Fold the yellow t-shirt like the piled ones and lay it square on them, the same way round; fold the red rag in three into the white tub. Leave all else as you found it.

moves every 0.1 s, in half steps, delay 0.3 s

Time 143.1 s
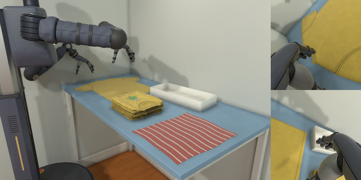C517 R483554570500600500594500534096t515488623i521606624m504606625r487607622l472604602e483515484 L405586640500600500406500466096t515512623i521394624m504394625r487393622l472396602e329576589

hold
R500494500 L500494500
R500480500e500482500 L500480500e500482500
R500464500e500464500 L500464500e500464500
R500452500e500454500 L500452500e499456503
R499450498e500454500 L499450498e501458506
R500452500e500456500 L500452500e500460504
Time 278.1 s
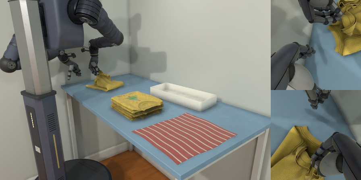C517 R431589631550579463437562546000t515544622i516557626m503553624r488549621l472551609e473521581 L391590619500600500461500408096t515512623i521394624m504394625r487393622l472396602e326551539

hold
hold
hold
hold
hold
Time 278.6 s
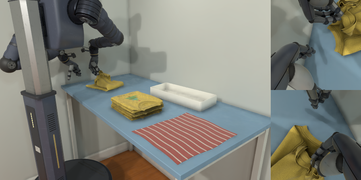C517 R431589631550579464436562546000t515544622i516557626m503553624r488549621l472551609e473521581 L391590619500600500461500408096t515512623i521394624m504394625r487393622l472396602e326551539

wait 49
R498502501
R497506502
R495510503501500502500
R494514506502500503500
R494518506502500503500
R493520507503500505500
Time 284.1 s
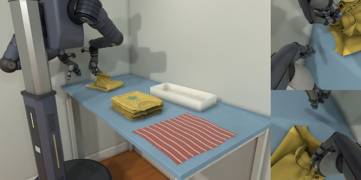C517 R430590632550579464436562546000t515544622i516557626m503553624r488549621l472551609e473521581 L391590619500600500461500408096t515512623i521394624m504394625r487393622l472396602e326551539

R493524504505500504500
R495524503
R497522502502498503500
R497520502502498503500
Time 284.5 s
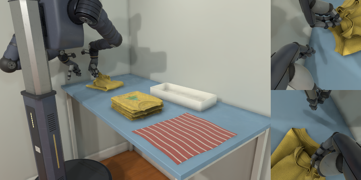C517 R429594633547581465435559548000t515544622i516557626m503553624r488549621l472551609e471523580 L391590619500600500461500408096t515512623i521394624m504394625r487393622l472396602e326551539

R498514501502500503500
R498508501
R503502501t502516493i503485495m501497499r500502500l500502500
R503498498t500502499i504494497m501502500r500507500l500506500
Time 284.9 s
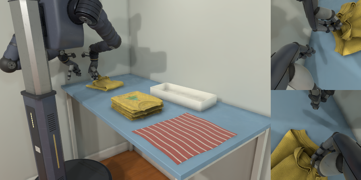C517 R428599634546582467433557548000t515544622i516557626m503553624r488549621l472551609e470525579 L391590619500600500461500408096t515512623i521394624m504394625r487393622l472396602e326551539

R505496497t499490502i504503499m500507501l500510500
R505496497t498490502i502503499r500508500l500506500
R503496498t498485502i501508500m500509501r500508500l500508500
R503496498t499492501i500505501m500505501r500507500l500506500
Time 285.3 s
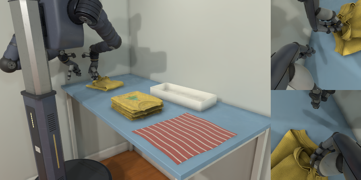C517 R428599633545583467433556548000t517543622i520557626m504554624r488553621l472555609e470526579 L391590619500600500461500408096t515512623i521394624m504394625r487393622l472396602e326551539

R505496497t500493500i500506500m500506500r500508500l500508500
R505498497t501497500i500503500m500503500
R505498497t501496500i500505500m500505500r500506500l500506500
R503496498t500497500
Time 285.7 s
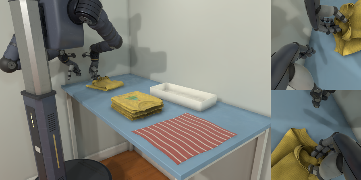C517 R429599633545583467433556548019t514529624i521563625m504563625r487562621l472565609e471526578 L391590619500600500461500408096t515512623i521394624m504394625r487393622l472396602e326551539

R503496498t500495500i500505500m500505500r500505500l500505500
R502496496m500503500r500503500
R504496495t500495500i500505500m500505500r500505500l500505500
R505496497
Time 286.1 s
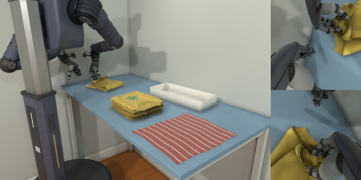C517 R430598632545583467433556549028t515525624i521568625m504569625r487569621l472571609e473526578 L391590619500600500461500408096t515512623i521394624m504394625r487393622l472396602e326551539

R505498497t500495500i500505500m500505500r500505500l500505500
R503498498t500496500
R503498498
hold
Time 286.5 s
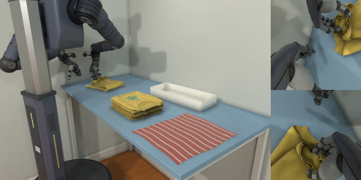C517 R431597632545583467433556549039t515520624i521574625m504574625r487574621l472576609e474526578 L391590619500600500461500408096t515512623i521394624m504394625r487393622l472396602e326551539

hold
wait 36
R492498505506500506500t500499500i500501500m500501500r500501500l501501500
R485494510510500513500
R483490511512500516500i500501500m500501500r500501500l500501500
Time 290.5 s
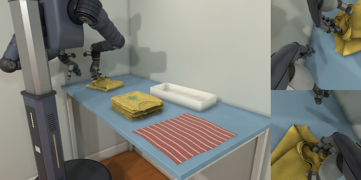C517 R431597631545583467433556548045t515517624i521577625m504577625r487577621l472579609e475525577 L391590619500600500461500408096t515512623i521394624m504394625r487393622l472396602e326551539

R483486511511500517500t500498500i500501500m500501500r500502500l500501500
R486482511510500515500i500501500r500501500
R488476507508500514500i500502500m500502500r500502500l500502500
R495470503508500509500m500501500r500501500l500501500
